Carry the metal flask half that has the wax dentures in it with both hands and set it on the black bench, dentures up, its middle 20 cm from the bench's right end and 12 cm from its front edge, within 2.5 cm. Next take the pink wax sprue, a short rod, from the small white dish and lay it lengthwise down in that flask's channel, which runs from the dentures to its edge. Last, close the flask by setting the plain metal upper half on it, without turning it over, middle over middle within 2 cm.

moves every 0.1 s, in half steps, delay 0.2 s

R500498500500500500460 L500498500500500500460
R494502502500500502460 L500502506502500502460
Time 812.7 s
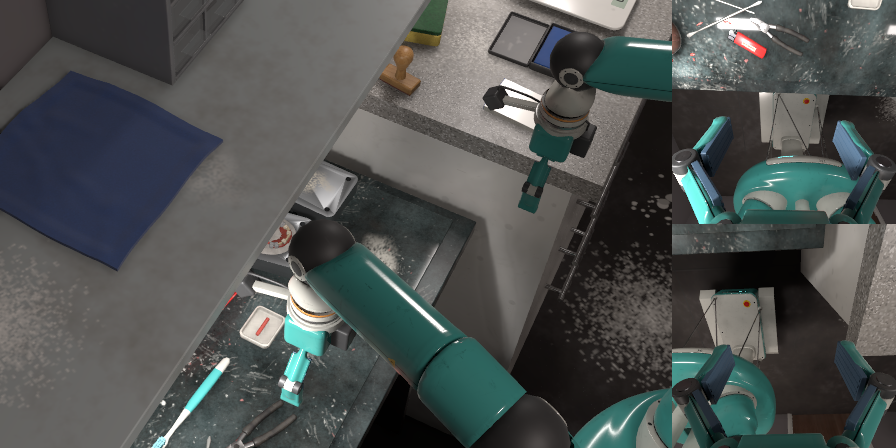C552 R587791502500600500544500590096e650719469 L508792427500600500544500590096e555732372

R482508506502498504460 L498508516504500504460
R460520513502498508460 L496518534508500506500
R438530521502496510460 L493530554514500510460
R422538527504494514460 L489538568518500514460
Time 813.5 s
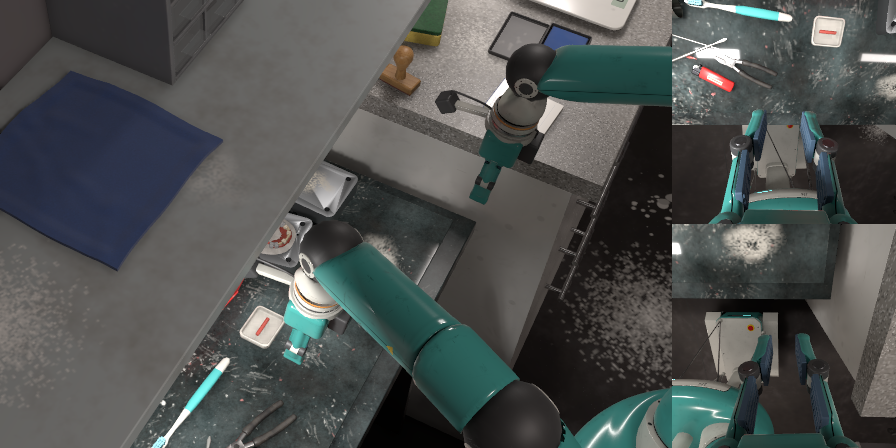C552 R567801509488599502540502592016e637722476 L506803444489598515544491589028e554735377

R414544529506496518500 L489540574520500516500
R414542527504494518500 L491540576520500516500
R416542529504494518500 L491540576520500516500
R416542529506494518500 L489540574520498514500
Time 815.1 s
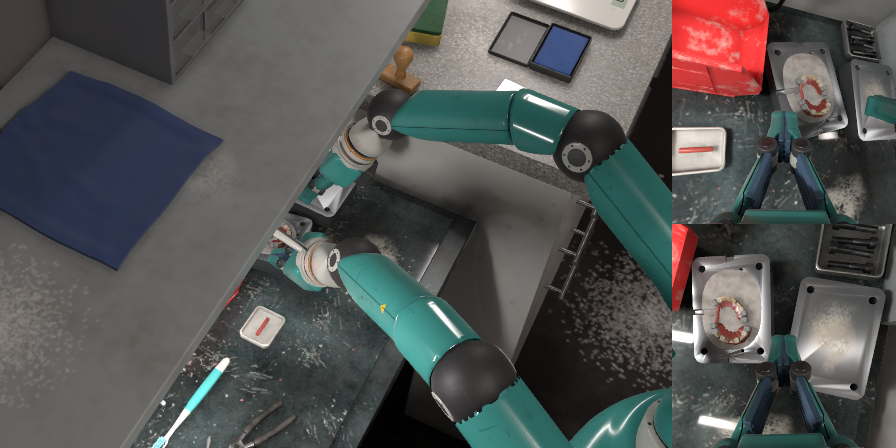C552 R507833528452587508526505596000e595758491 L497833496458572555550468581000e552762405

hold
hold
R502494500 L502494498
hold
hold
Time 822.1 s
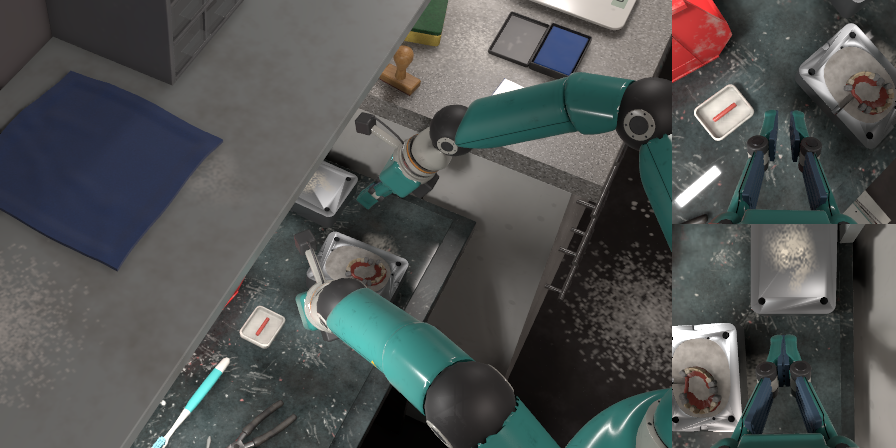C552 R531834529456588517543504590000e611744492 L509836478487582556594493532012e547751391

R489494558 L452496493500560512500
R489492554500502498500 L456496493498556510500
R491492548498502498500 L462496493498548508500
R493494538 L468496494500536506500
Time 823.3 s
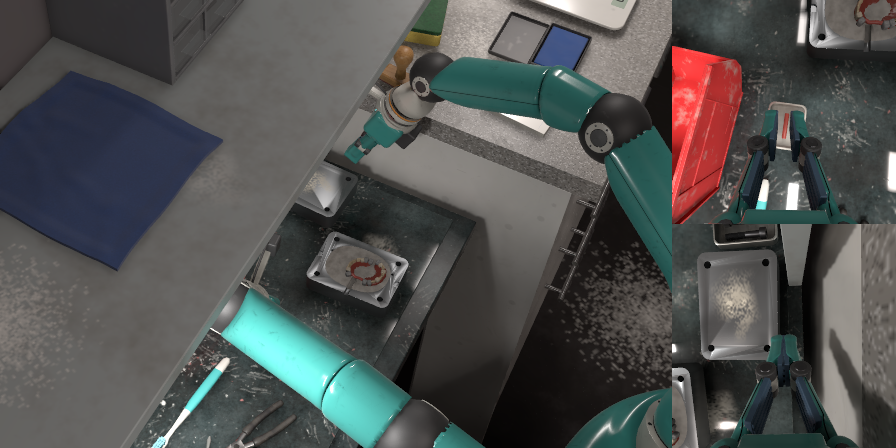C552 R526832550458590515545506589000e604758498 L492835475517583554592506462012e536782397

L500506498
L498514494
L498522492
L498526492
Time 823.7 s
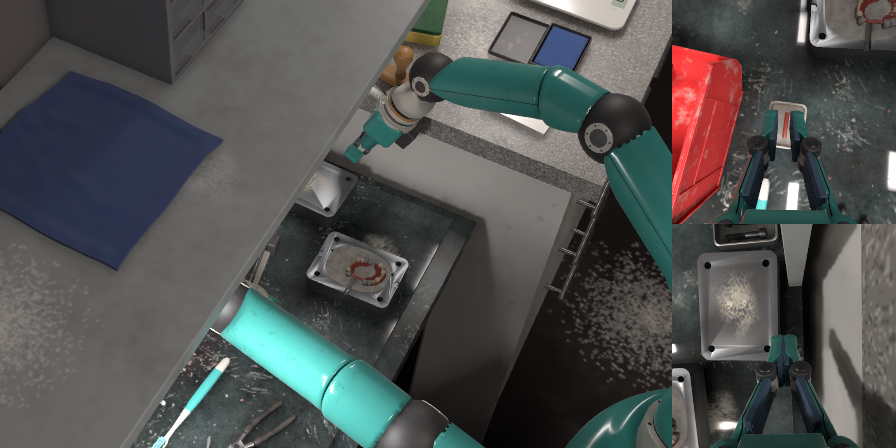C552 R526832550458590515545506589000e604758498 L492836475517583554592506462012e536782397

L498526494
L500522496
L502516498
L502510498
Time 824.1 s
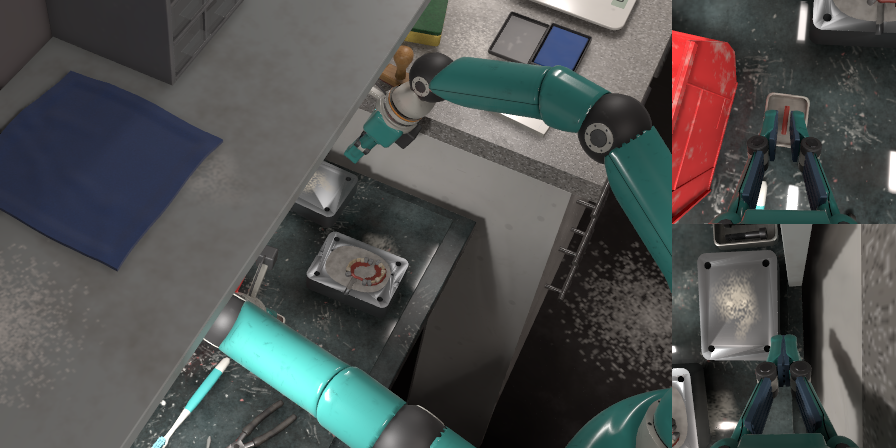C552 R526832550458590515545506589000e604758498 L491842474517583554592506462012e535784396

L500504500
hold
hold
hold
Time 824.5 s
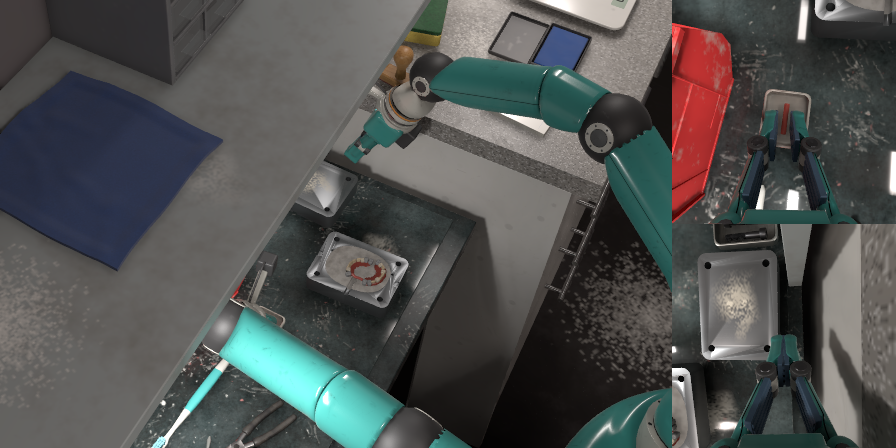C552 R526832550458590515545506589000e604758498 L491844474517583554592506462012e535785396

L502502500500500500494
hold
hold
hold
L500502500
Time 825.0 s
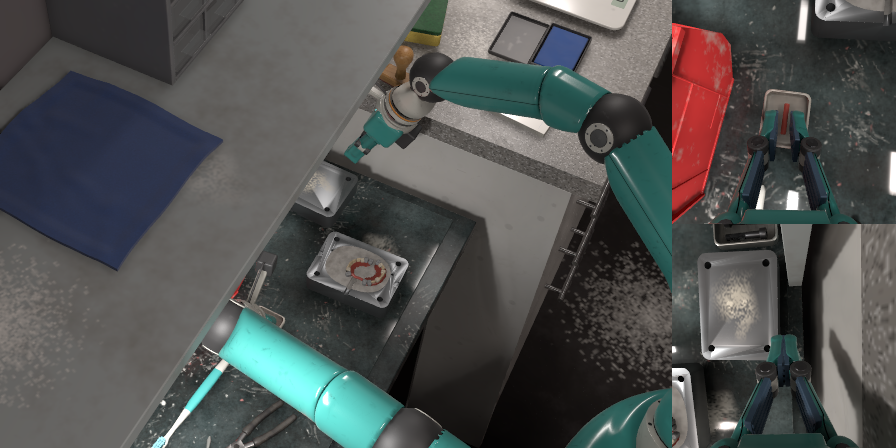C552 R526832550458590515545506589000e604758498 L491844474517582554592506462011e535785396

hold
hold
L500502500498498500497
hold
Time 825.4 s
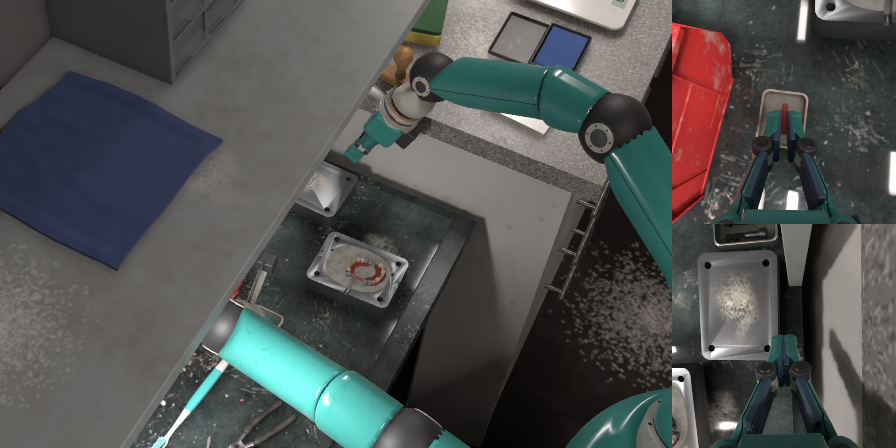C552 R526832550458590515545506589000e604758498 L491844474517583554592506462005e535785396

L502502500500500500500
hold
hold
L502492500
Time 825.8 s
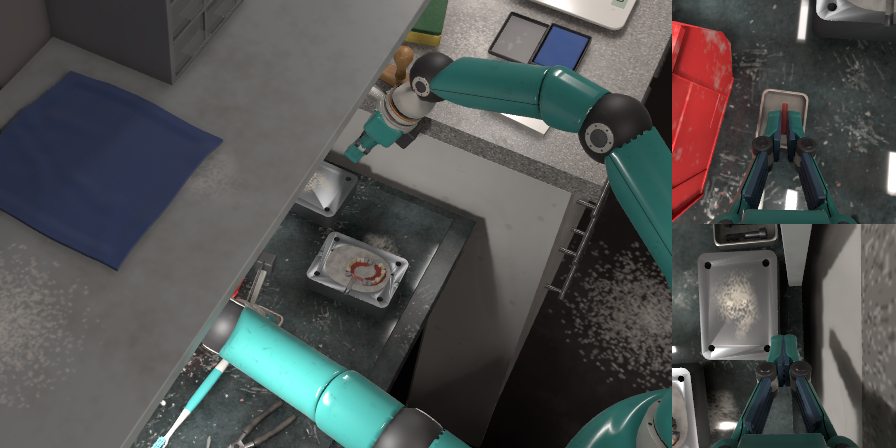C552 R526832550458590515545506589000e604758498 L491844474517583554593505463005e535785396

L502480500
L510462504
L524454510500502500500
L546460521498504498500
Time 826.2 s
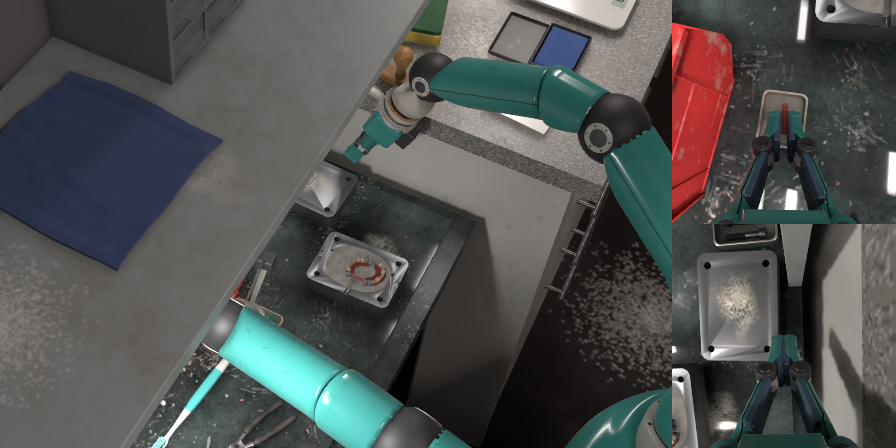C552 R526832550459590515545506589000e604758498 L491842474517583554593505463005e535782396

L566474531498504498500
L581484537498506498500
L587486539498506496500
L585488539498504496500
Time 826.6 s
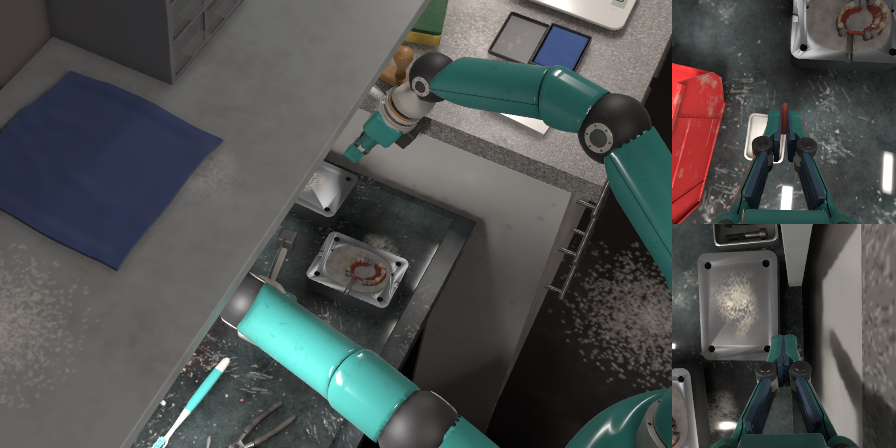C552 R526832550459590515545506589000e604758498 L502835479519583552592504460005e540771398

L579488537500504496506
L560492527500504496500
L534494516
hold
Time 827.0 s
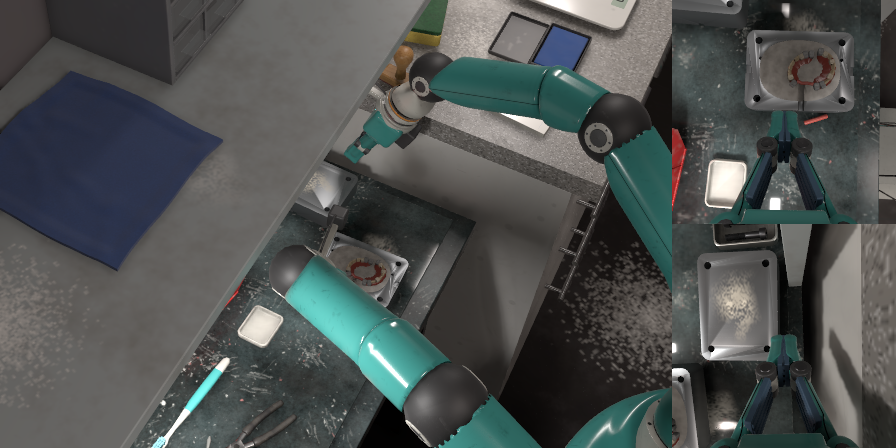C552 R526832550458590515545506589000e604758498 L518833487523583551590501457000e545766401

hold
R500496486500494498515 L498496494
R500498468500488494500 L496496486
R497498442502480488500 L488492474
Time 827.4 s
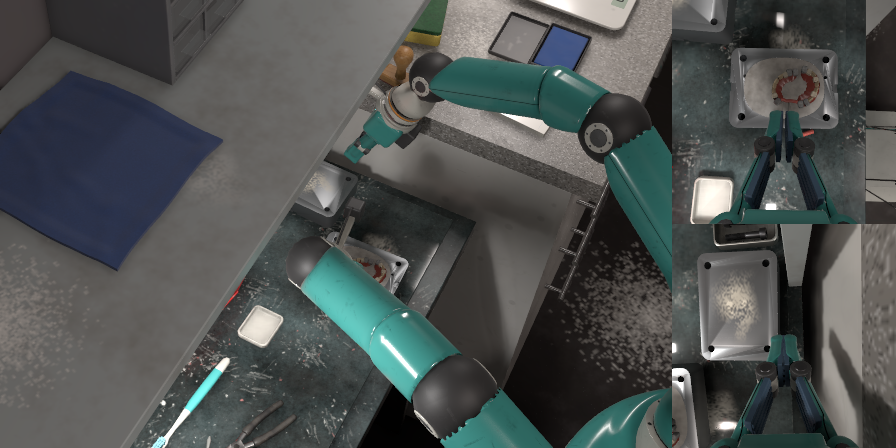C552 R526832550458590515545506589000e604758498 L522833489524583550590500456002e547765402

R495498420502472484500 L484490466
R493498408502468482500 L479490462
R495498406502466482500 L479490460
R495500404502464480500 L479490458
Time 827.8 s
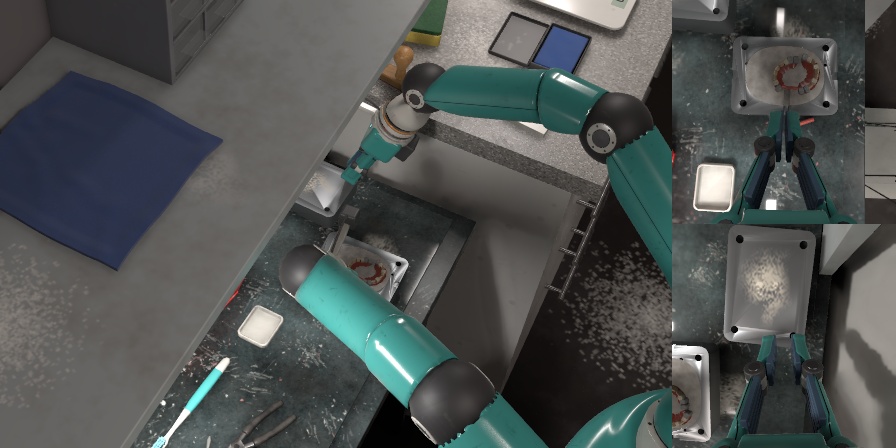C552 R526833538464593510532502595015e603754495 L520832484524583551590500456002e545762398

R495500404502464480500 L479490458
R493500404500464480500 L479490458
R495498404500464482500 L479492458
R495498404502464482500 L479490460
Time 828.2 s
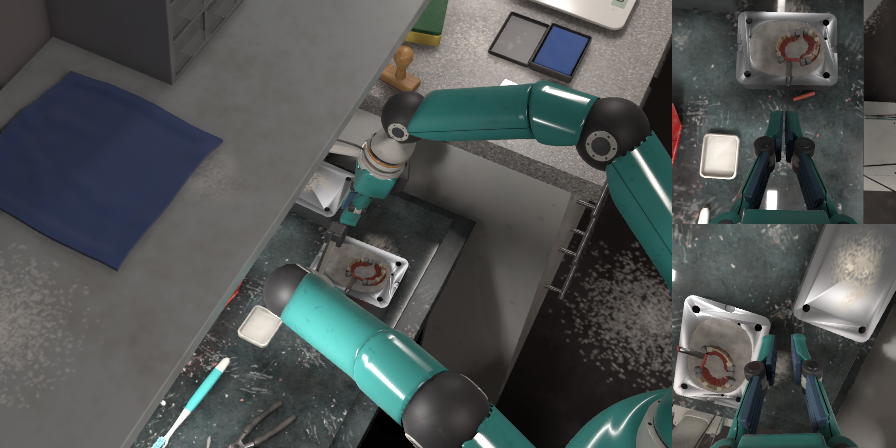C552 R524833518476597504506497600015e599750488 L515831475524583551590500456002e542758392

R495500406502466480500 L479490460
R495500410500466480500 L479490462
R495498416500468484500 L482492464
R497498436500476488500 L488492472
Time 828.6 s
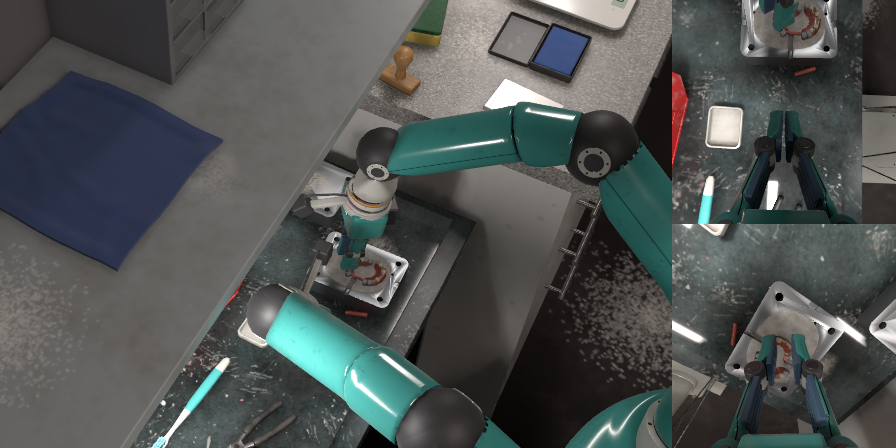C552 R523833497490599501479497598015e593748480 L510829467524583551590500456002e540756386

R499498458500486492500 L492494482
R500498482500494496500 L496496492
R500498494
hold
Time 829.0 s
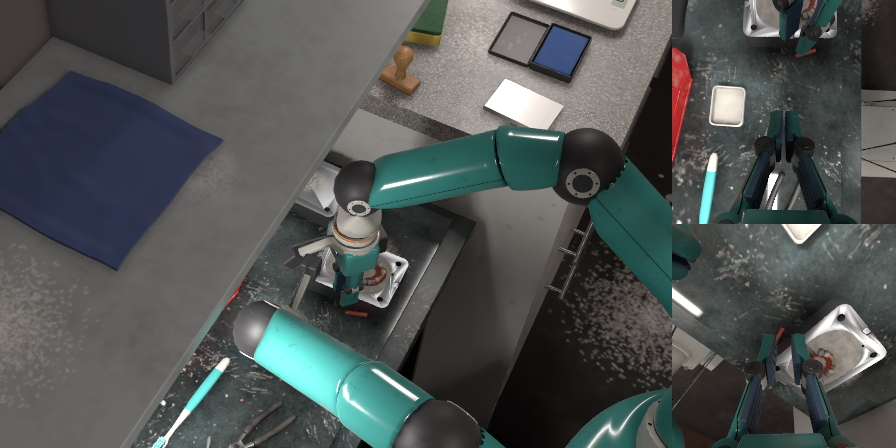C552 R522833483499600500461500592015e589748473 L507828460524583551590500456002e539754382

hold
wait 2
R502506500
R502516500
R502528500
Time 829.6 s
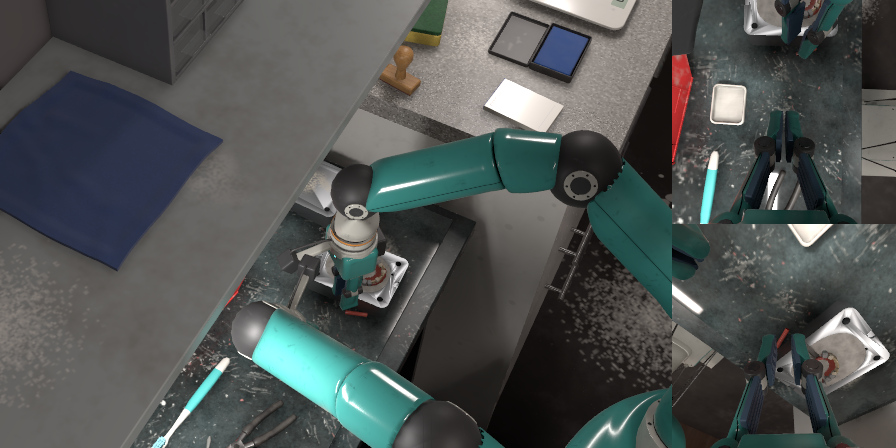C552 R522834482500600500460500592015e588749473 L507828460524583550590500456002e539754382

R500534500
R500534500
R502528500
R502520500
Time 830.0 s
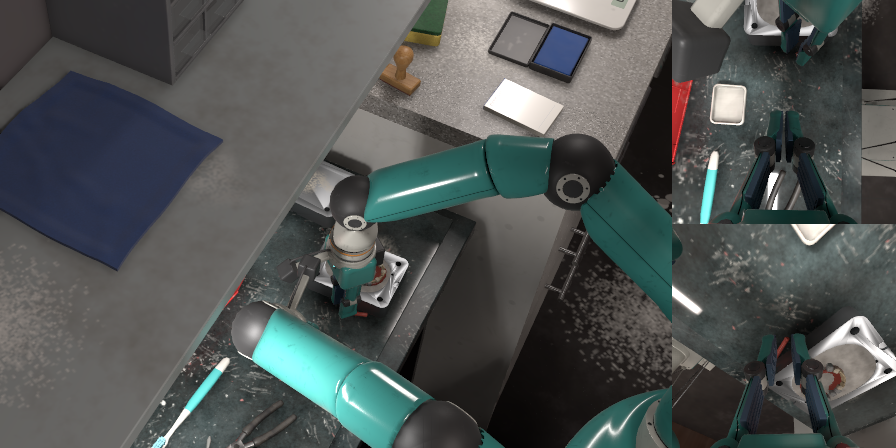C552 R522841482500600500460500592015e587751474 L507828460524583550590500456002e539754382

R502516498
R502508498
R502502496
R504496492
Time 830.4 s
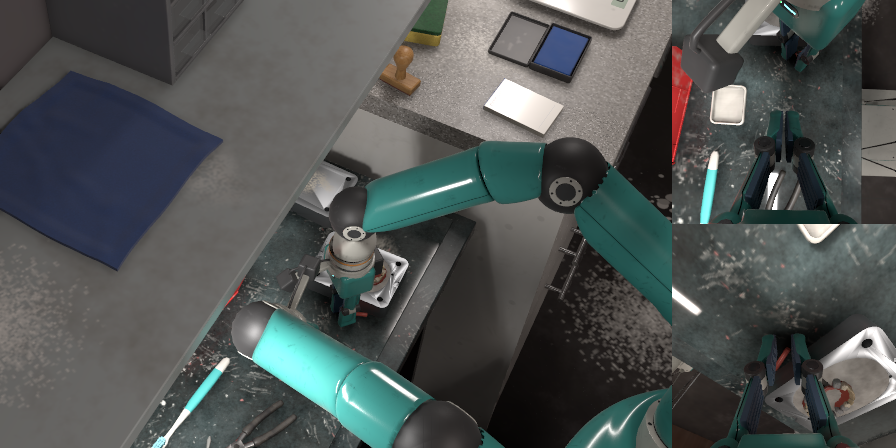C552 R522846482500600500460500592015e585753474 L507828460524583550590500456002e539754382

R506496488
R508496486
R508498486
R506498488
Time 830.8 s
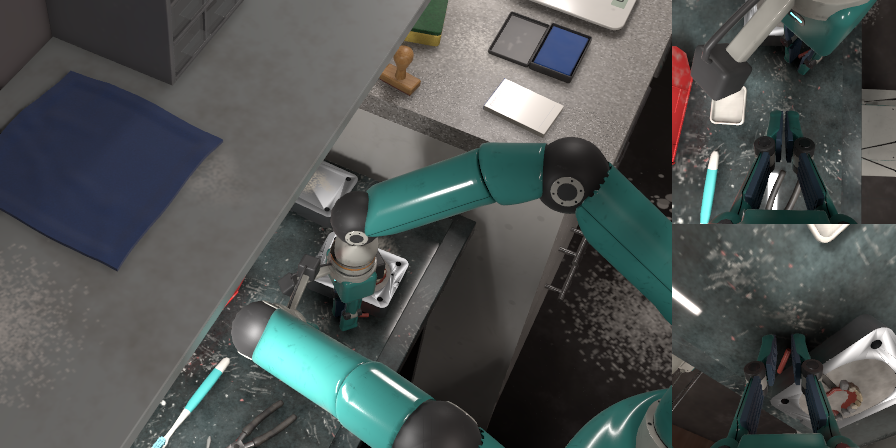C552 R523846481500600500460500592015e585753474 L507828460524583550590500456002e539754382

R504496492
hold
hold
hold
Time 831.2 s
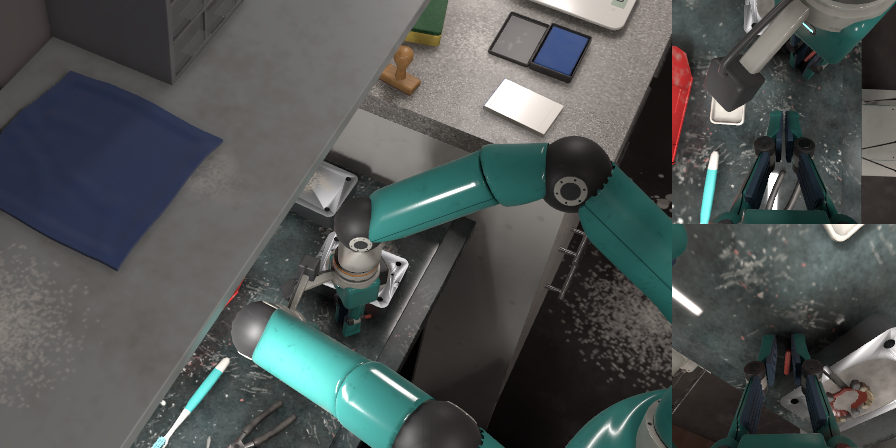C552 R524846478500600500460500592015e586751473 L507828460524583550590500456002e539754382

R504496500
R508498502
R512498506
R514498508
R512498506
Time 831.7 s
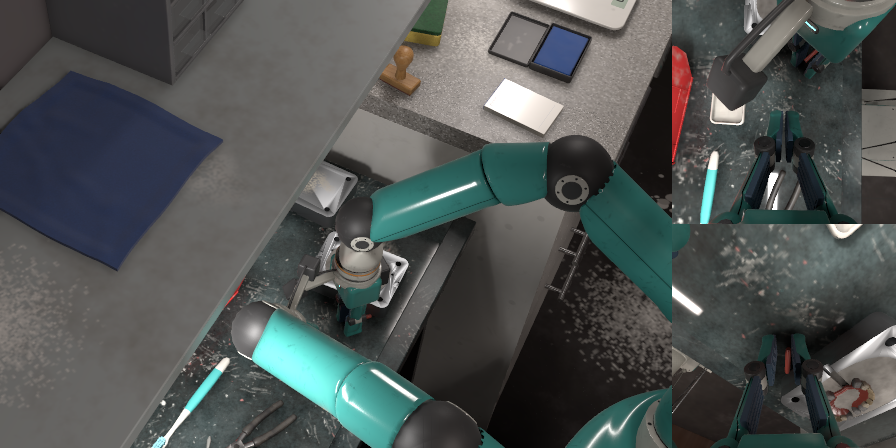C552 R524846479500600500460500592015e586751473 L507828460524583550590500456002e539754382

R506500502
hold
hold
R502498500500500500493
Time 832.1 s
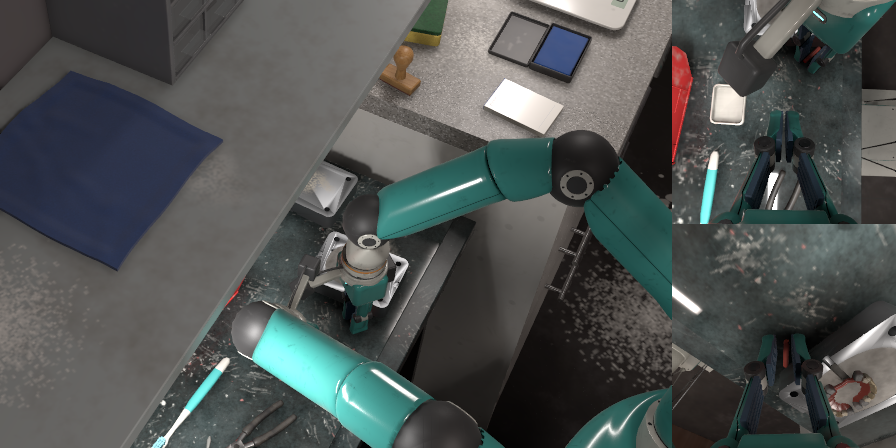C552 R526846480500600500460500592015e588750474 L507828460524583550590500456002e539754382

R502498500500500500493
R502498500500500500493
hold
hold
R502498500500500500497
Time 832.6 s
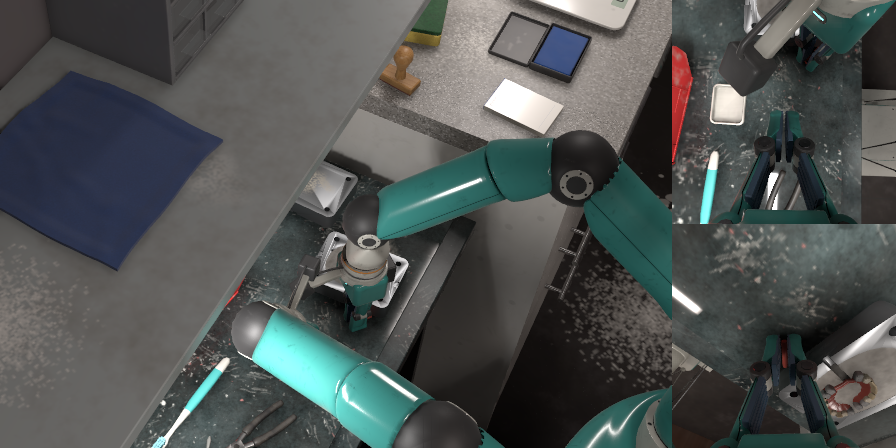C552 R526846480500600500460500592006e588750474 L507828460524583550590500456002e539754382

hold
hold
hold
hold
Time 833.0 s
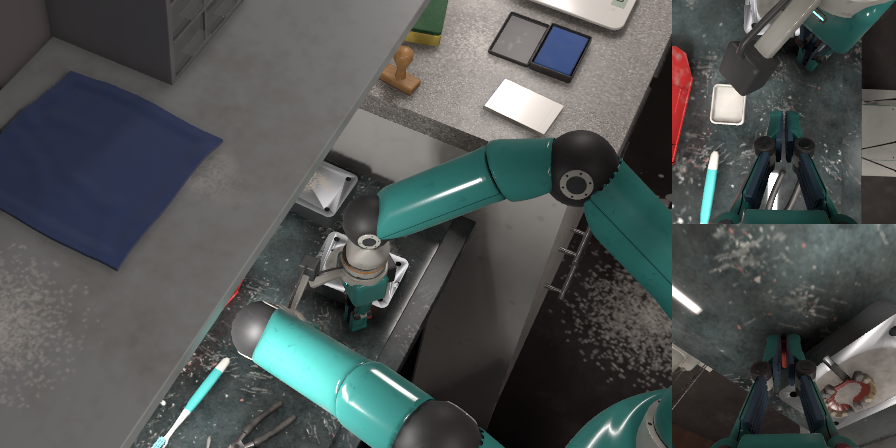C552 R526846480500600500460500592005e588750474 L507828460524583550590500456002e539754382

R500490498
R500480498
R498464498
R496454498500498500500
R496456500500488500500
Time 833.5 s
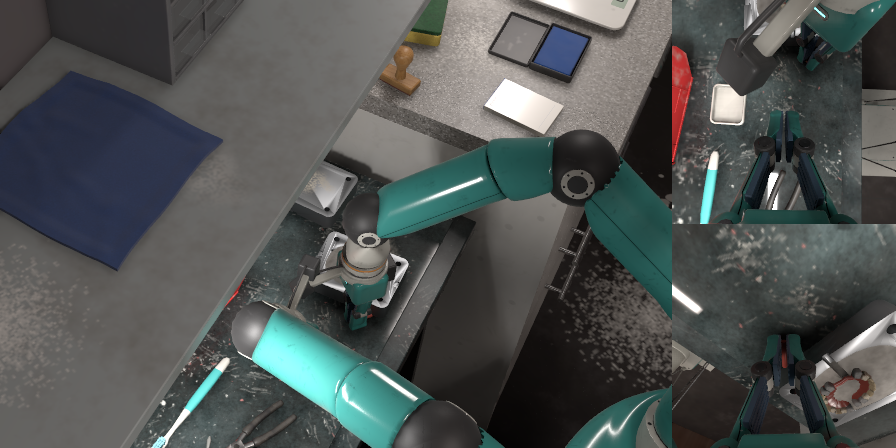C552 R526845480500600500460500592005e588749474 L506828460524583550590500456002e539754382

R496466506500478500500
R494476514500466500500
R494486520500456500500
R496492524500450500500
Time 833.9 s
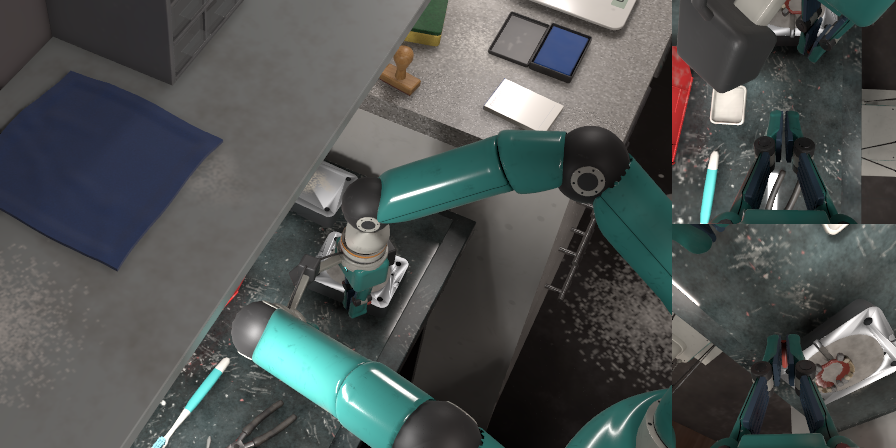C552 R525836480500600500453500588005e590746473 L507828460524583550590500456002e539754382

R496492524500448500500
R494492522502450502500
R496494520502454500500
R498494516500464500500
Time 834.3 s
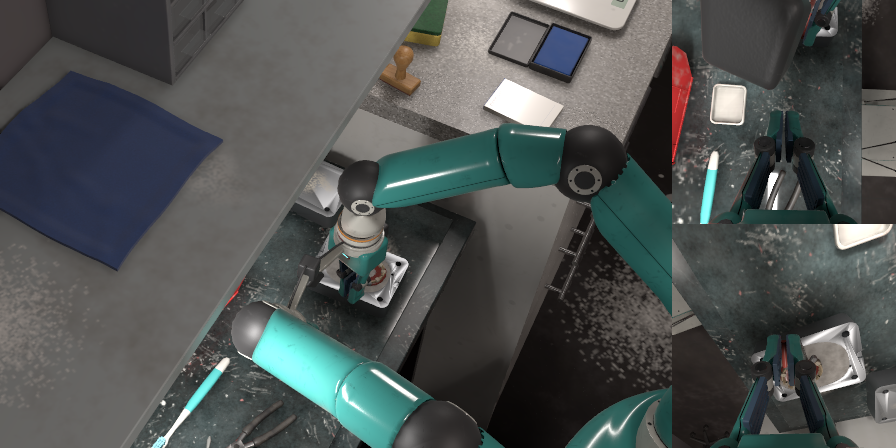C552 R524834485500600499425500566005e590748475 L507828460524583550590500456002e539754382

R498496510500476500500
hold
hold
hold
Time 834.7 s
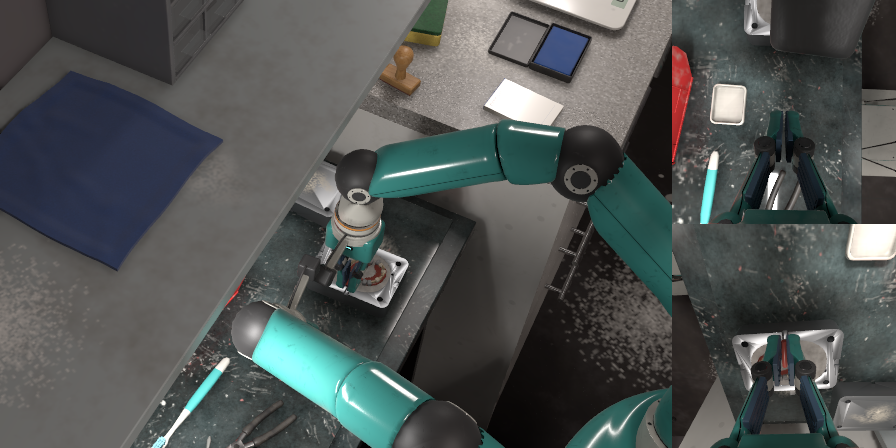C552 R523834489500600500410500543005e589749476 L507828460524583550590500456002e539754382

R500502500
R500510500
R502518500500498500500
R502518500
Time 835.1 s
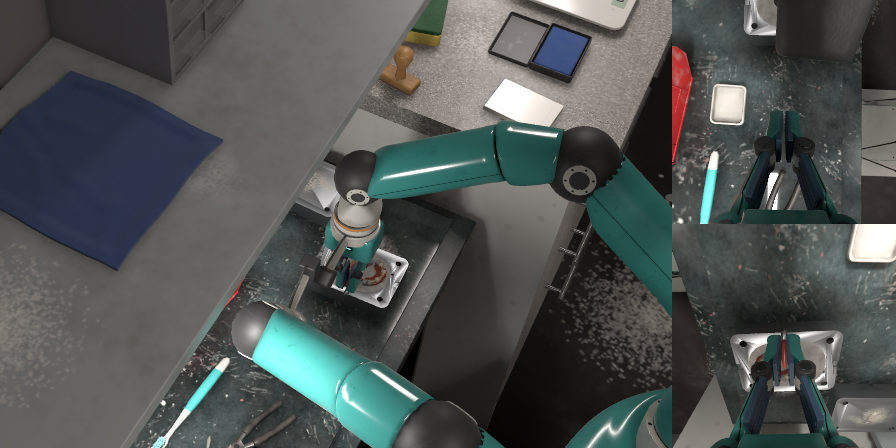C552 R523835489500600500409500542005e589750476 L507828460524583550590500456002e539754382

R502514500
R502510500
hold
R500498500500500500506
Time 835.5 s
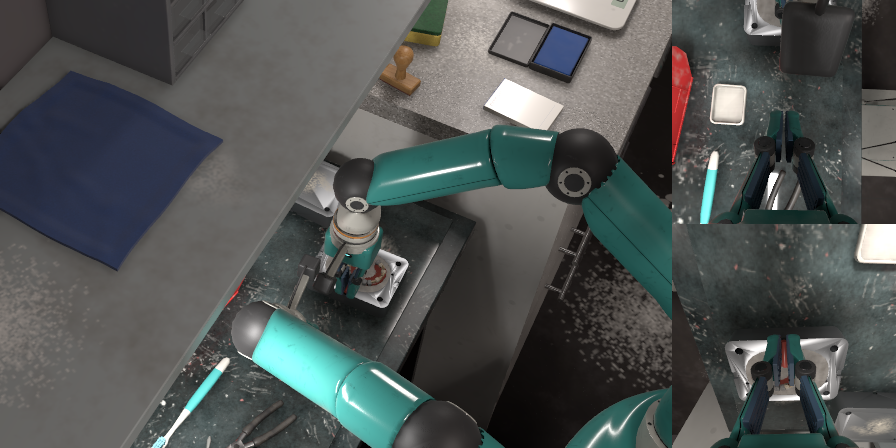C552 R523839489500600500409500541005e588751476 L507828460524583550590500456002e539754382

hold
hold
R502498498
hold
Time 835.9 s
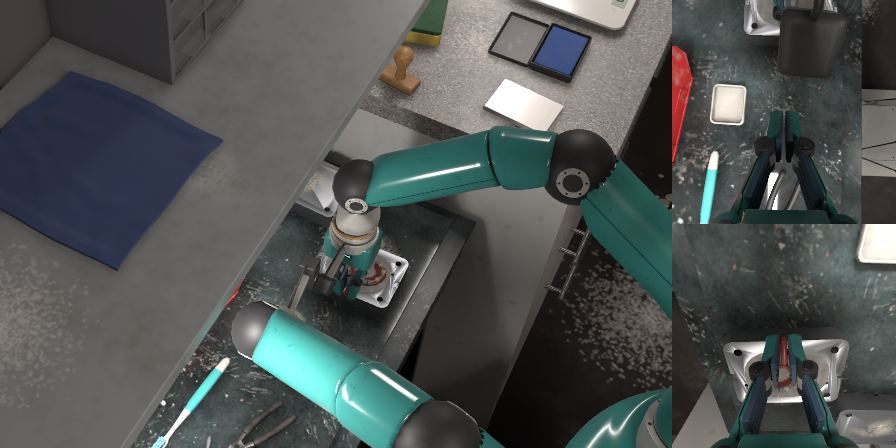C552 R523839489500600500409500541012e588752476 L507828460524583550590500456002e539754382

hold
hold
R500488500 L500498506500492500495
R500478500500502502500 L498498516502484500500
R502466506500506502500 L496500528502474498500
